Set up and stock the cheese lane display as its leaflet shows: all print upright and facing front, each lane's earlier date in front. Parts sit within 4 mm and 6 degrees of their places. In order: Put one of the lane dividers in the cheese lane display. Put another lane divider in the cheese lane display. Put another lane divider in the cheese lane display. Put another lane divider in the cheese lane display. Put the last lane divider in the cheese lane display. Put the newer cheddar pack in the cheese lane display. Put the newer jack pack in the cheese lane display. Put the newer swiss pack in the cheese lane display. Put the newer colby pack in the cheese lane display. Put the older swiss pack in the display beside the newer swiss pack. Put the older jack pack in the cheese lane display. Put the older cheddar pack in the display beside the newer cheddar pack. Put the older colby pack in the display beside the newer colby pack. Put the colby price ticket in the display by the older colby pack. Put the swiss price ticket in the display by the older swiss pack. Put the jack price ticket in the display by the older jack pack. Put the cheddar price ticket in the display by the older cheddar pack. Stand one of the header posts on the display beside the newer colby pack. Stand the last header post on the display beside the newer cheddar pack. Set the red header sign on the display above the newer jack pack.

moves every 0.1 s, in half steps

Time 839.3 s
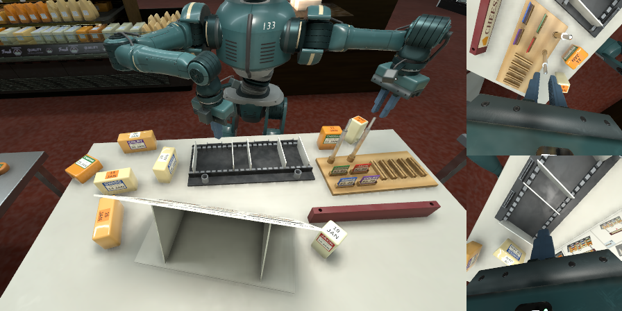C547 R487609371508600505582496443000e420559407 L606595378500600500460500592018e648565435

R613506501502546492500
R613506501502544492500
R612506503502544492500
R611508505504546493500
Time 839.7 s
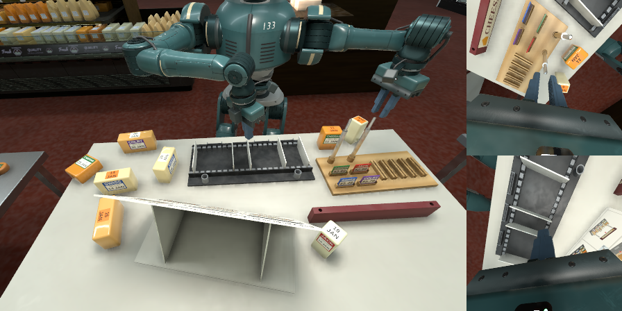C547 R513610372516599504556494417000e436560399 L606595378500600500460500592018e648565435

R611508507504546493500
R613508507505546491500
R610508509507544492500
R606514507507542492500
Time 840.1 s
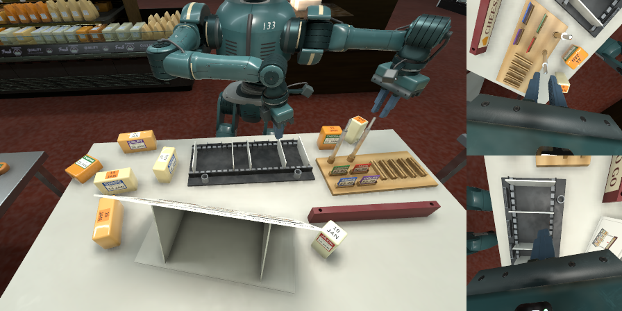C547 R537612374522598503526497403000e453561396 L606595378500600500460500592018e648565435

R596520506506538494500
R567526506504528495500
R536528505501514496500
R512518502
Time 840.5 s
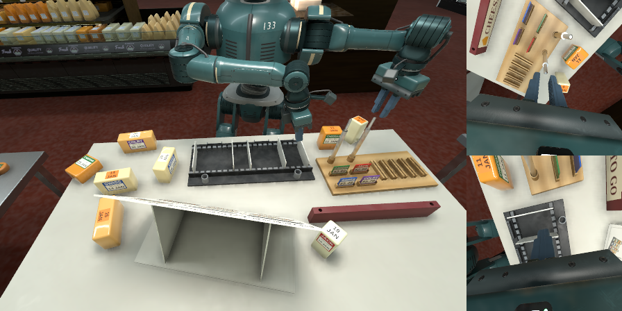C547 R552617376525597501506500400000e466563396 L606595378500600500460500592018e648565435

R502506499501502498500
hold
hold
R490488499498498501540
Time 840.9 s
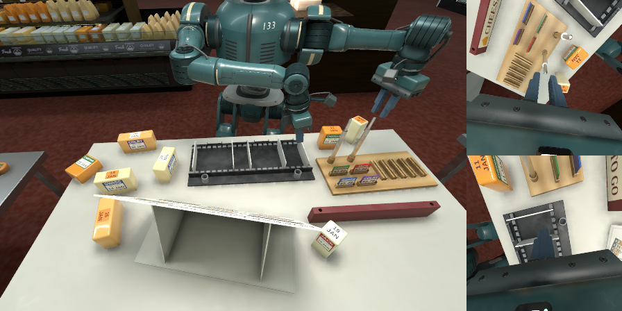C547 R552617375526597501505500400000e466564396 L606595378500600500460500592018e648565435

R477478499497496503540
R444476500492492506540
R413484498489488507540
R392494496486486510540
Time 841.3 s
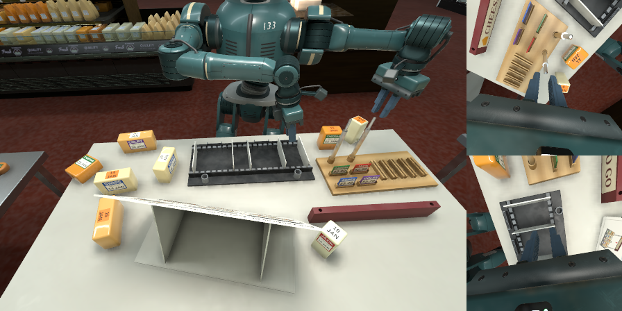C547 R542613375523597497510495401026e456560396 L606595378499600500460500592018e648565435

R388500497486484512540
R386504497486484512540
R386504497488484513537
R386504497487486515500
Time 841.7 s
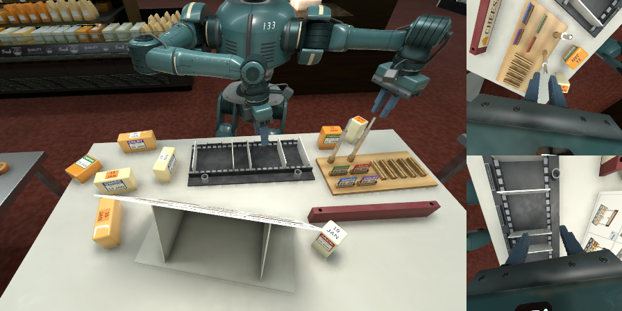C547 R518614374515598489522485404062e436557399 L606595378499600500460500592018e648565435

R388504497487486515500
R386504497487484515500
R386504497489484515500
R385504498489484515500
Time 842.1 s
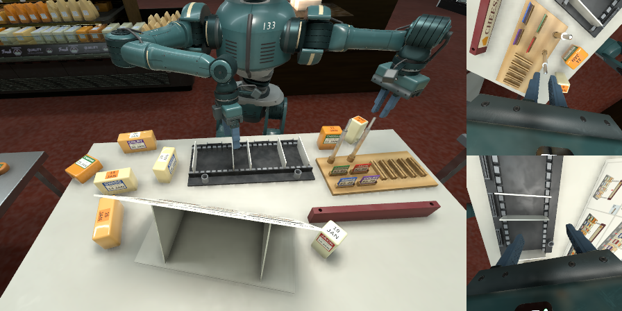C547 R494615373507598480534479409081e419556408 L606595378499600500460500592018e648565435

R388504497489486515500e426492557
R386504497489486515500e428490564
R386502497489486515500
R388502497489484515500
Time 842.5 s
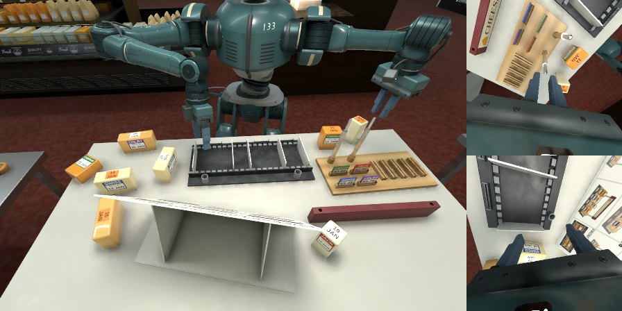C547 R470616372499596472546475415081e403555421 L606595378499600500460500592018e648565435

R388504497489486515500
R388504497490486518500
R386504497490486518500
R386502497490486518500e460504578
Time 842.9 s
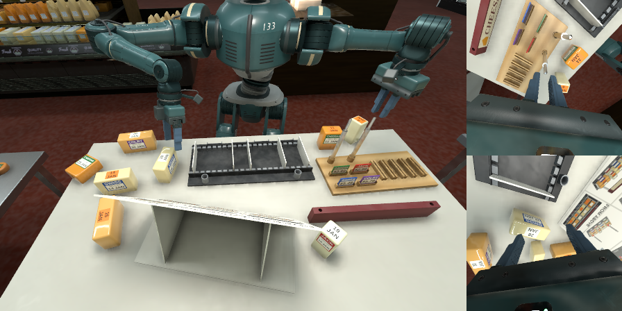C547 R446616371491593464558475423081e392557437 L606595378499600500460500592018e648565435

R385502498490486518500e466506577
R387502499490486518500e470510579
R387506499492486519500e475514576
R388504497492486519500e480514571
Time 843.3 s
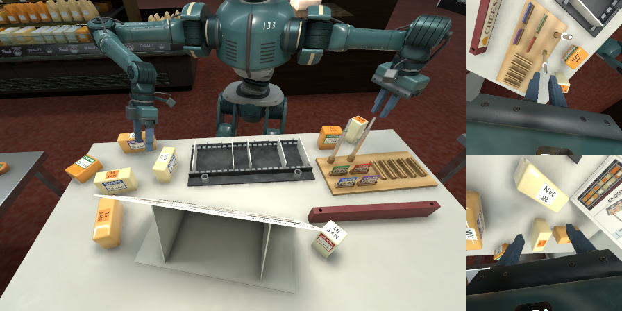C547 R423617370484588456569478431081e385559453 L606595378500600500460500592018e648565435

R388502497492486519500e486512565
R386502497492488519500
R386502497492488520500
R388502497492488520500
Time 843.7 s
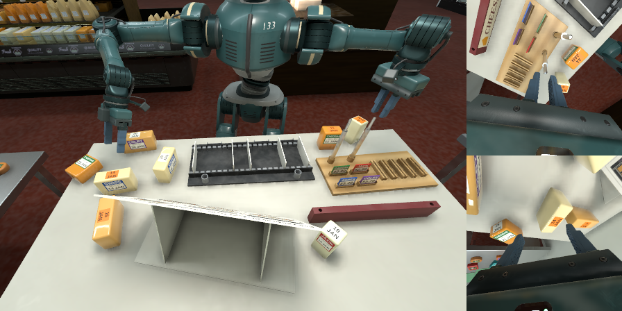C547 R399617369477583449578484439081e383561466 L606595378500600500460500592018e648565435

R388502497492488520500
R388500497492488520500
R387502499494488521500
R392508498494488519500
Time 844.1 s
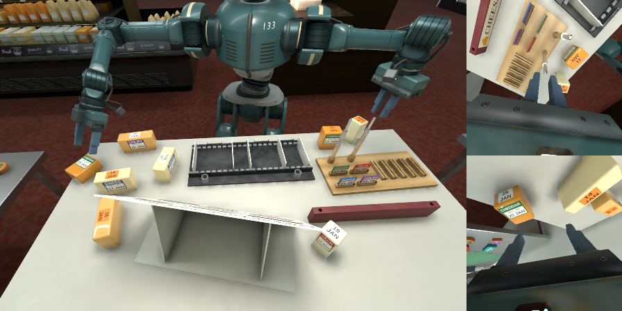C547 R375618368470576442585493447081e382564473 L606595378500600500460500592018e648565435

R400516499494490519500
R431522500496494513500
R465526500498496508500
R488518498
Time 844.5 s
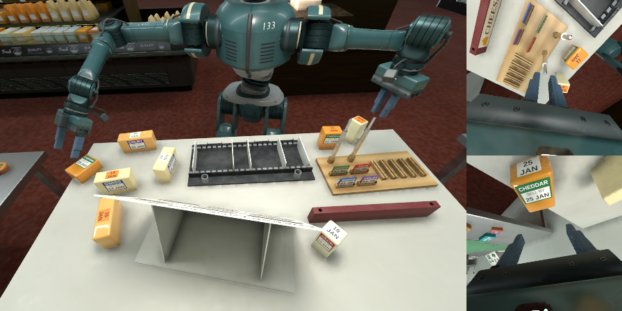C547 R360622367466571438588500452081e382565474 L606595378500600500460500592018e648565435

hold
hold
hold
hold
R504510501
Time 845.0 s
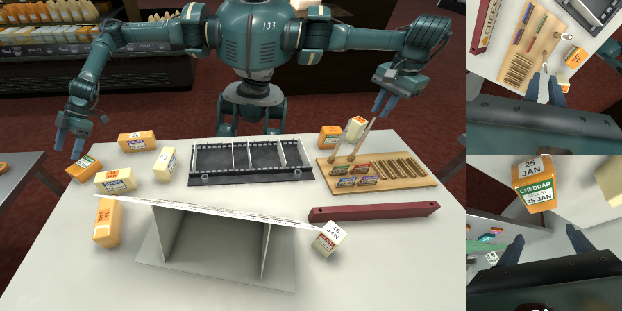C547 R360623367466571438588500452081e382565474 L606595378500600500460500592018e648565435

R510522503
R510534503
R506542502
R501548502e498502485
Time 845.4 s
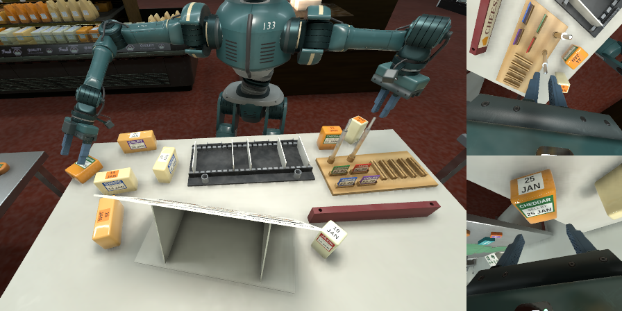C547 R361631368466571438588500452081e382566473 L606595378500600500460500592018e648565435

R499550502e498500485
R501546498
R500548500
R500544500
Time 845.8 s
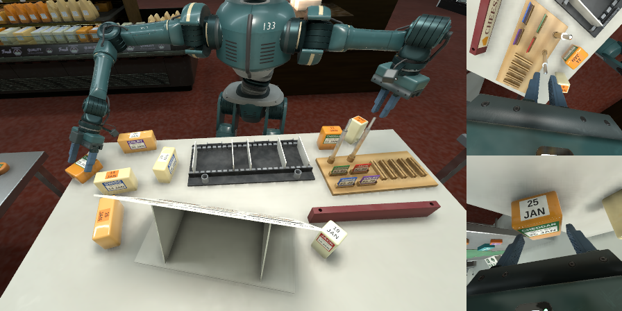C547 R361641368466571438588500452081e383567469 L606595378500600500460500592018e648565435

R499538502
R500528500
R500520500
R500514500
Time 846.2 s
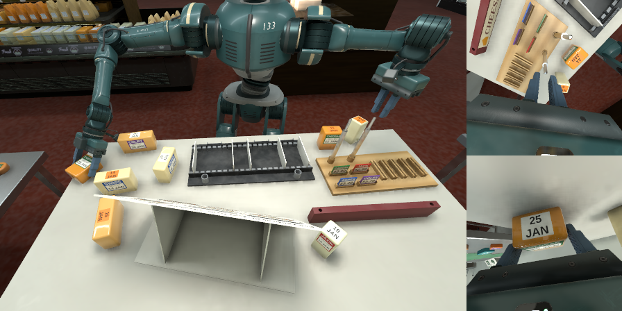C547 R361647368466571438588500452081e383569467 L606595378500600500460500592018e648565435

R500512500
R500506500
hold
hold
R500500500499500502496
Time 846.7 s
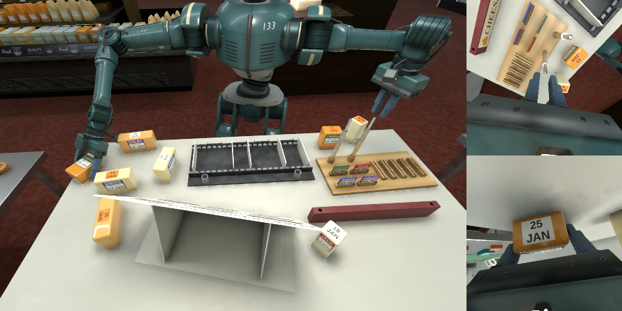C547 R361648368466571438588499452081e383569466 L606595378500600500460500592018e648565435

hold
R500500500500500500496
hold
R500500500500500500496
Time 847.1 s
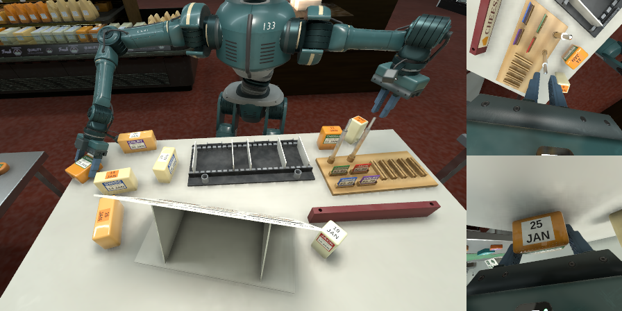C547 R361648368466571438588500452075e383569466 L606595378500600500460500592018e648565435

hold
R500500500500498500496
hold
R500500500500500500496
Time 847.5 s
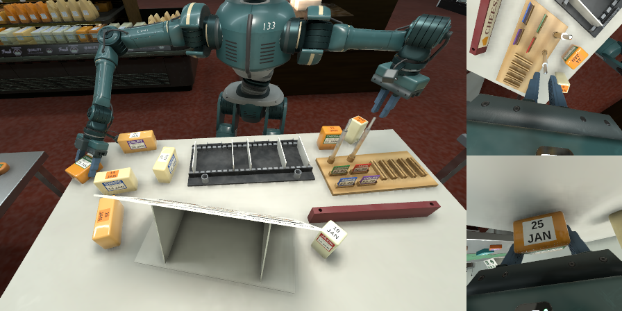C547 R361648368467571437588500453069e383569466 L606595378500600500460500592018e648565435

hold
R500492500
R500478500
R502460499498504493500
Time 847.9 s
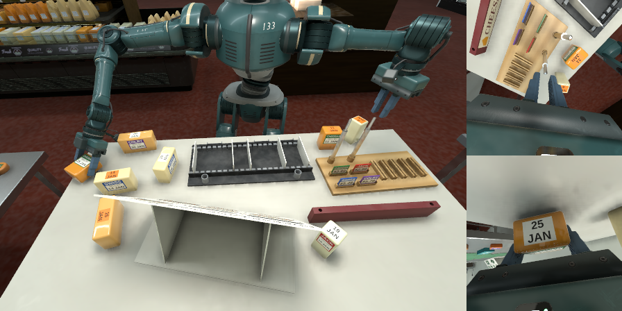C547 R361645368467571438588500452069e383569467 L606595378500600500460500592018e648565435

R506448500493512481500
R510450501490522465500
R515464500487530454500
R517480499485534445500
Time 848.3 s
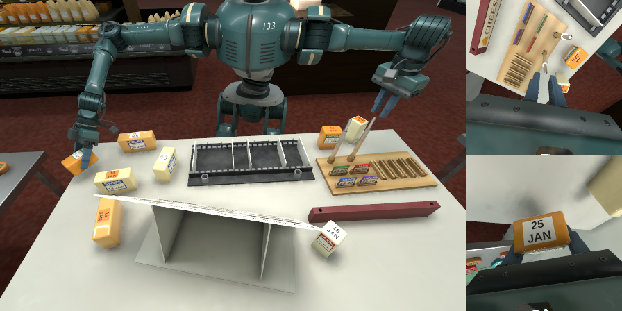C547 R364637368476574438575473439069e382567471 L606595378500600500460500592018e648565435

R517490499488536444500
R516494501488536442500
R519494500490536443500
R516494501494538444500
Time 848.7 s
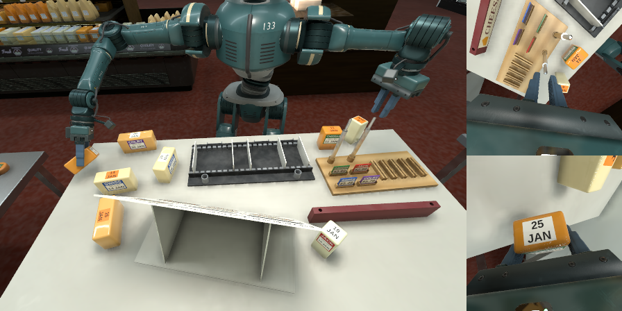C547 R367635368491577437539444426069e382567473 L606595378500600500460500592018e648565435

R519494500496538444500e497494497
R519496500499538443500
R519494500499538443500
R518494501501538442500
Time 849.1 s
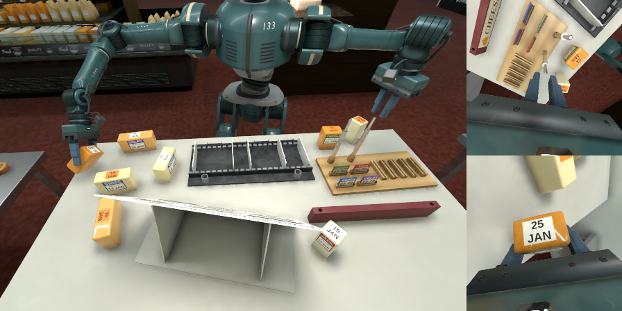C547 R371635368506578438492438422069e382566472 L606595378500600500460500592018e648565435

R518494501505538443500
R516492501507538444500
R518494501509538444500
R516494501509536444500
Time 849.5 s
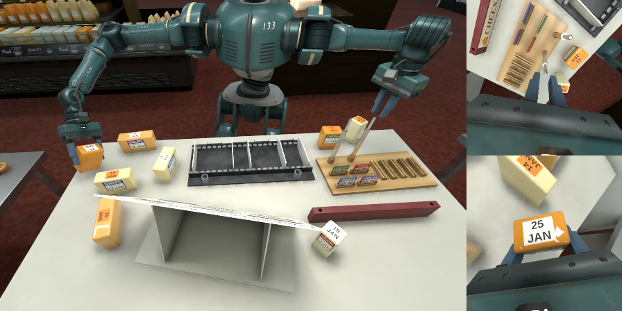C547 R375634368521576439448456427069e383567471 L606595378500600500460500592018e648565435

R518494501511536443500
R518498501515536444500
R516504501516534446500
R513512500513526456500
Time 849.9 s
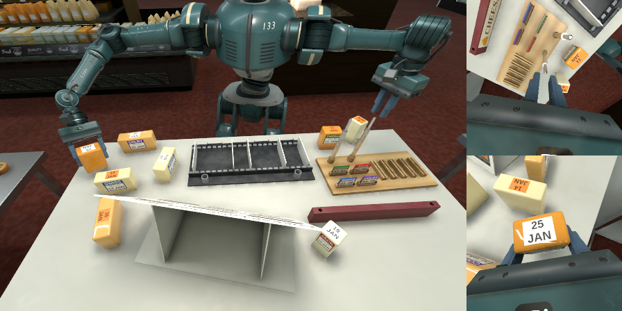C547 R378634369535572440420490441069e383568468 L606595378500600500460500592018e648565435

R508520500509518471500
R504518501504510487500
hold
R499500502500500500500
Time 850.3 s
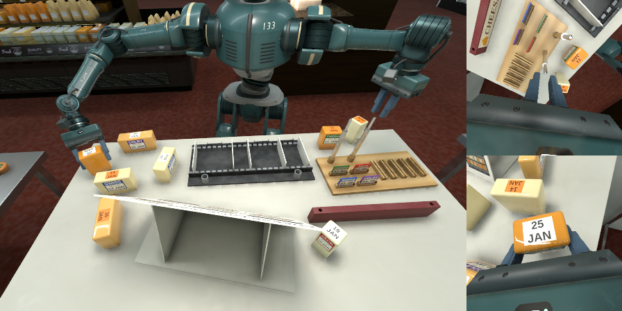C547 R379637369538570440416500446069e383569466 L606595378500600500460500592018e648565435

R500498500
R500498500500500500500
R500502500
R499512502496500499500
R499520502
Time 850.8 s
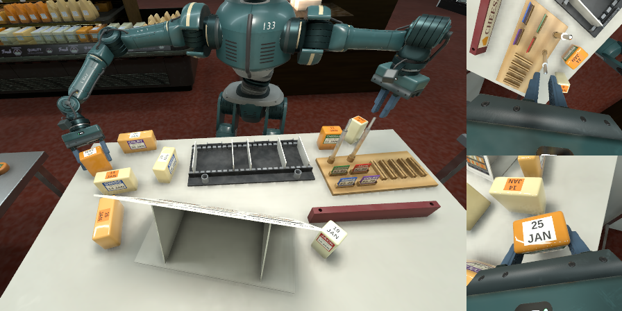C547 R379639369539569439416500446069e383570466 L606595378500600500460500592018e648565435

R500520500496500499500
R502514499
R500510500
R500506500
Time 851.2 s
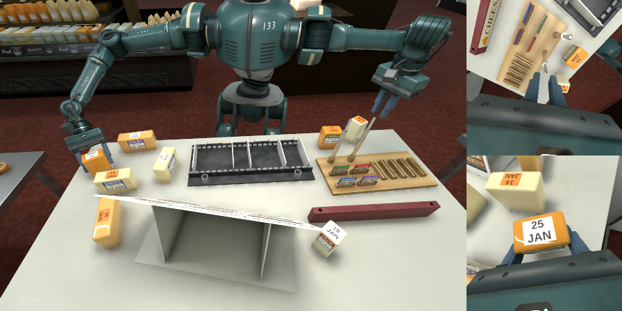C547 R379642369539568438416500446069e383571465 L606595378500600500460500592018e648565435

hold
hold
R500508500500500500512
hold
hold
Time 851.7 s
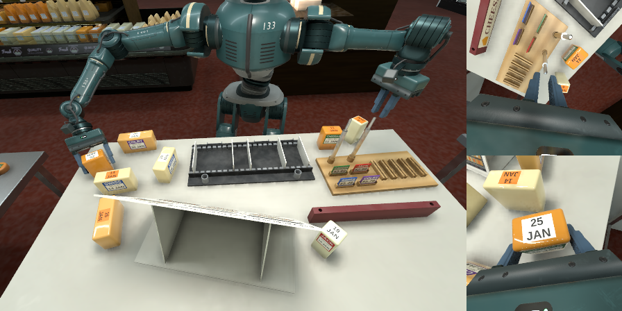C547 R379643368539569439416500446081e383571464 L606595378500600500460500592018e648565435

hold
R499492502
R499478502
R500460500
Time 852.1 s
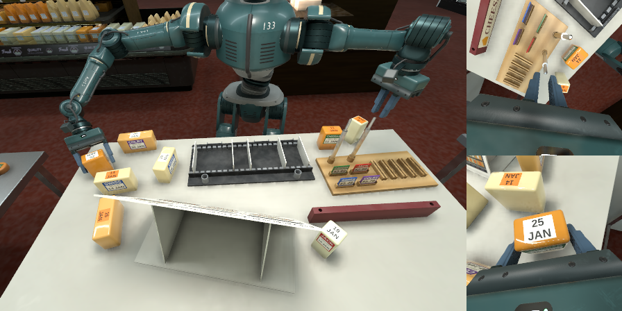C547 R379641369539569439416500446081e383571466 L606595378500600500460500592018e648565435

R500446500
R502440501
R500438500
R501438498501496502500
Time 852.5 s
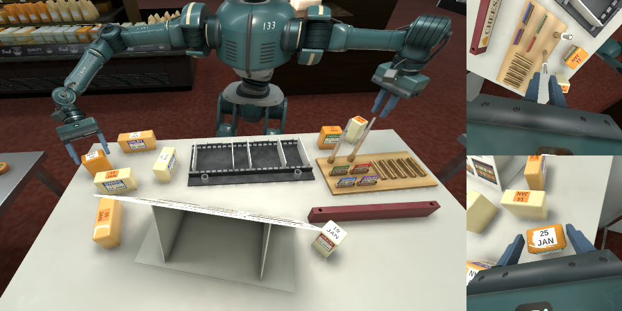C547 R379629369539569439416500446081e383567470 L606595378500600500460500592018e648565435

R500438500501490509500e498480508
R502448501503480518500e497482495
R501466502506470527500e501484484
R499484502507462531500e502486471 Le500502500
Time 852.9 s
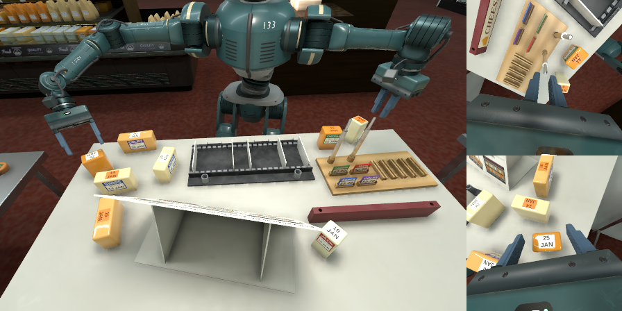C547 R379618369538575445424491435081e383564469 L606595378500600500460500592018e648565435

R499492502507458531500
R499496502509454532500
R501496502510454530500
R501498502509454526500
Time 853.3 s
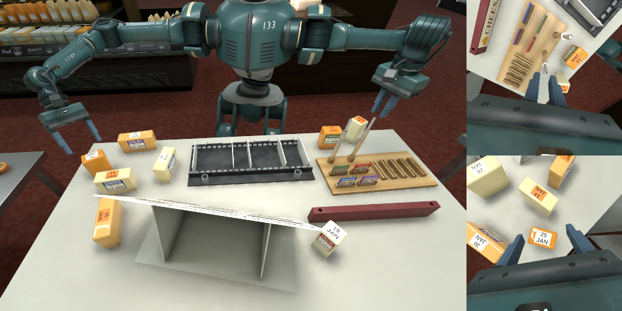C547 R379617369535586462452481414081e383561462 L606595378500600500460500592018e648565435

R499498504509454524500
R499496504510452522500
R499496502511450520500
R499496502512450516500
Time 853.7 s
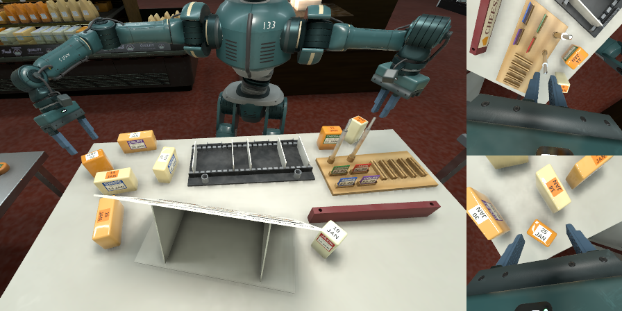C547 R379616370531593479488482402081e385559453 L606595378500600500460500592018e648565435

R499496504512450514500
R499496504513450512500
R501498504512448510500
R501502504512450508500
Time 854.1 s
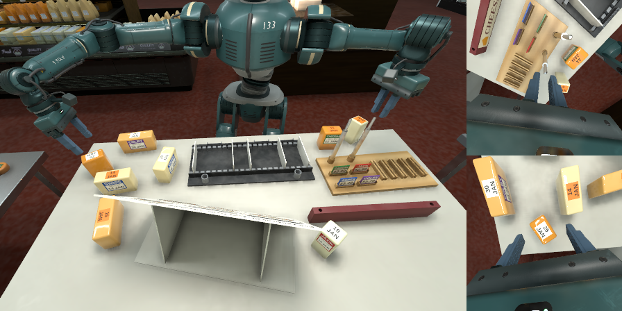C547 R379616371526596498526491404081e389558443 L606595378500600500460500592018e648565435

R499506504513450504500
R499512504511458504500
R499520502508472502500
R499520502504486501500
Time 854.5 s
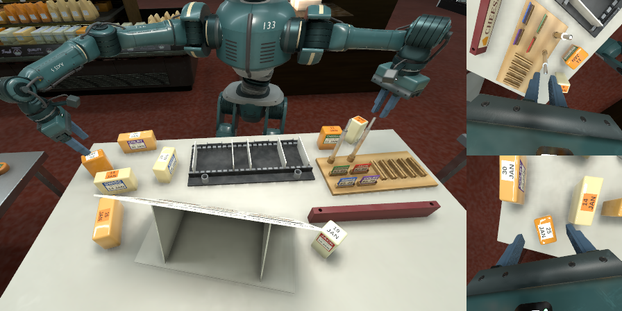C547 R378618372522597513553499415081e393559435 L606595378500600500460500592018e648565435

R500512500
R500504500
hold
hold
R499512498500502500476
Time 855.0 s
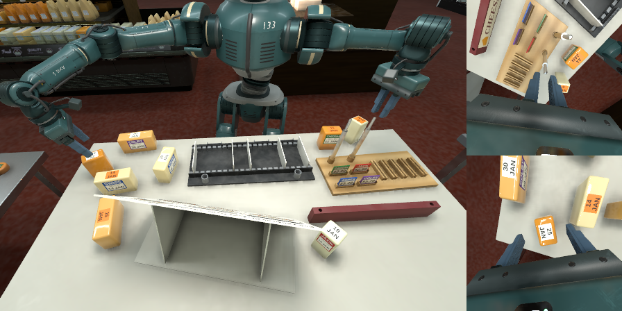C547 R378620372522597514554500416081e393559434 L606595378500600500460500592018e648565435

R499526498500504500500
R499542498
R498552499500502500500
R500556500
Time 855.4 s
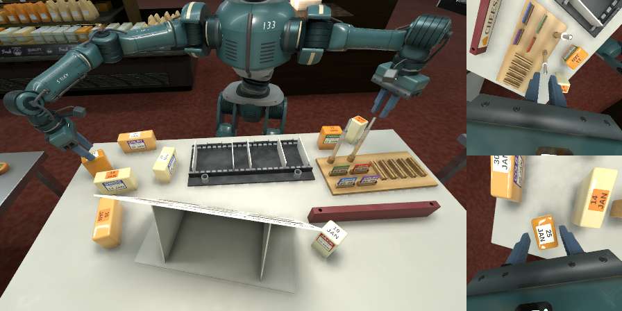C547 R378628371522597514553500415057e393563433 L606595378500600500460500592018e648565435

R500550500
R500540500
R501528498
R501514498
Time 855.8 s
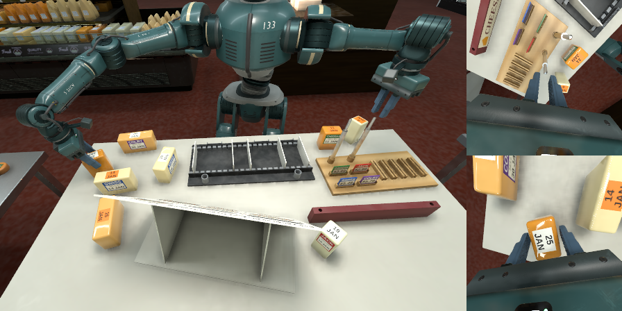C547 R378637371522597514553500415057e394567432 L606595378500600500460500592018e648565435

hold
hold
R499500502500500500496
hold
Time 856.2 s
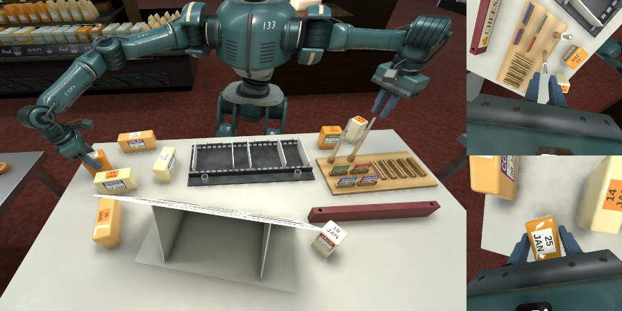C547 R378637372522597513553500415053e394567432 L606595378500600500460500592018e648565435

R500500500500500500496
hold
R500500500500500500496
R500500500
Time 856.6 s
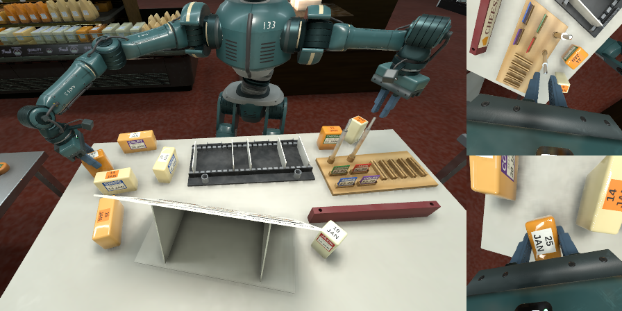C547 R378637371522597513553500415046e394567432 L606595378500600500460500592018e648565435

R500500500500500500496
hold
R500500500500500500496
hold
R500498500
R500482500e498484499
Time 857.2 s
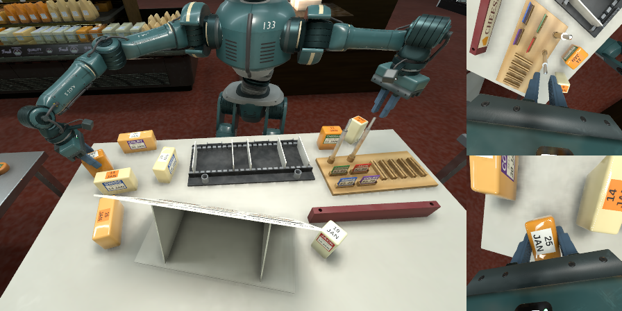C547 R378637371522597514553500415045e394567432 L606595378500600500460500592018e648565435

R502462501
R517432499500502500500
R535412500500504500500
R563412500500506500500
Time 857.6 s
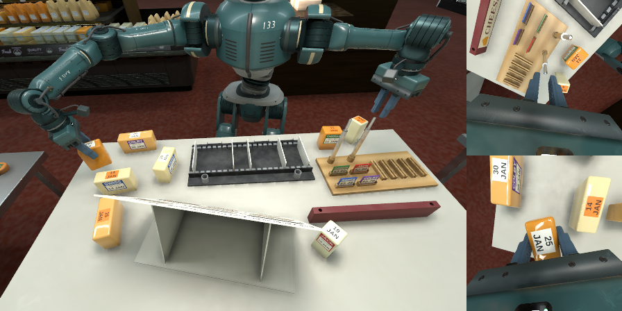C547 R383622371522597513551500414045e392560435 L606595378500600500460500592018e648565435

R587430502500506500500
R604454501501508498500
R611470500501510498500
R615484500501510498500e501484504
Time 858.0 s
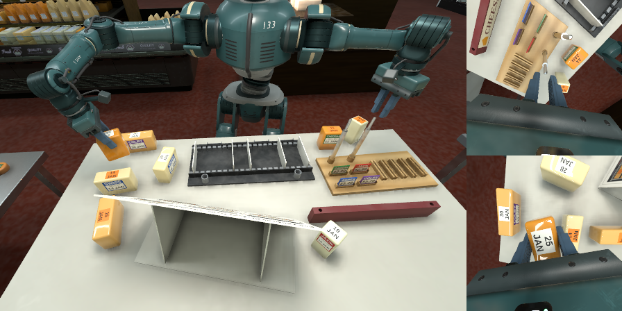C547 R405614372523597511546500411045e390555441 L606595378500600500460500592018e648565435

R617492500500510500500
R617496500500510500500
R617498500500508500500
R617498500501508498500
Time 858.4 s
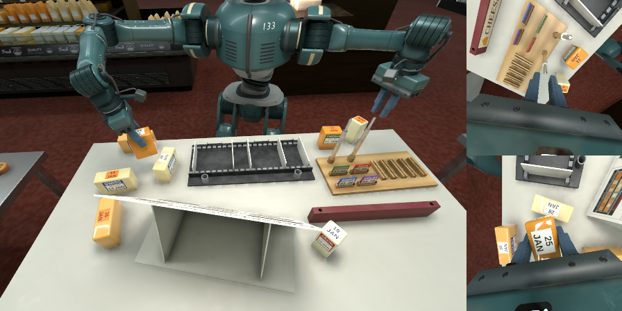C547 R429613373523597510540500408045e391553439 L606595378500600500460500592018e648565435

R617500500501510498500
R617498500500510500500e524486461
R617498500500510500500e531482455
R615498500500510500500e535482452
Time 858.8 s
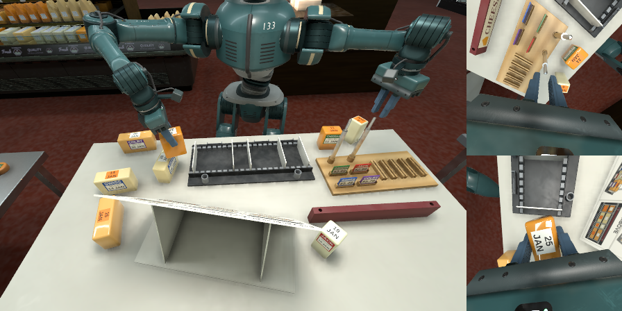C547 R454613373523597509533500406045e396550431 L606595378500600500460500592018e648565435

R615498500500510500500
R615498502500510500500
R615498500500510500500
R615498500499510498500
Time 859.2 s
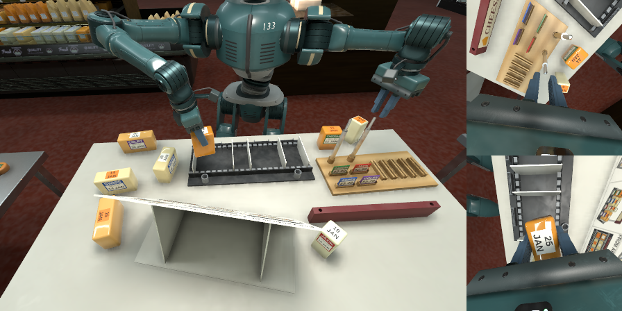C547 R478613374524597507526500404045e406548420 L606595378500600500460500592018e648565435

R615498500499510498500
R615498502500510500500
R615498500500510500500
R617498500498510499500
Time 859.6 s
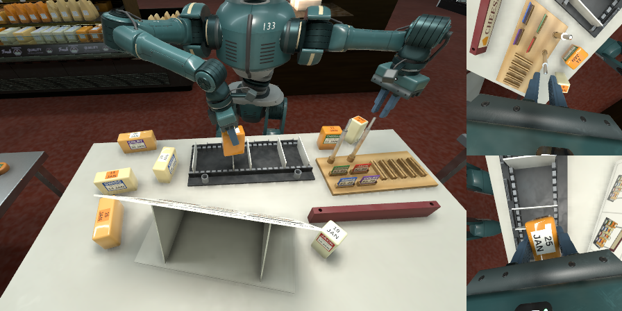C547 R502613374525597505519500402045e421546408 L606595378500600500460500592018e648565435

R615498500498510499500e590486459
R615496500500508500500e595486464
R615496500501510498500
R615498502499510498500
